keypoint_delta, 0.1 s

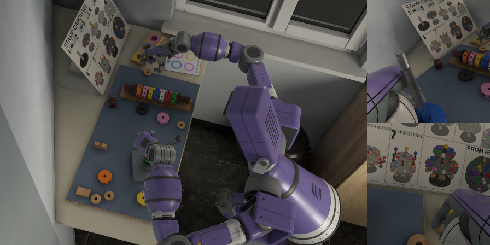R 23 1507 1217, -18 94 -29, -84 0 54, 27, tips 16 18 106, 16 76 108, 6 44 74, -10 40 66. L 44 1372 751, 22 94 26, 77 0 -64, 36, tips 15 -11 115, 15 -81 116, 7 -44 64, -10 -42 57. Base. Camera 1539, 10 84 53, 99 -12 0

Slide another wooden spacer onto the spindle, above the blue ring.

R500500497501500498495500505t501500500i500500500m500500500r500500500 L492499492504501496498501502t500501499i500498500m500500506r500502506 B500500500
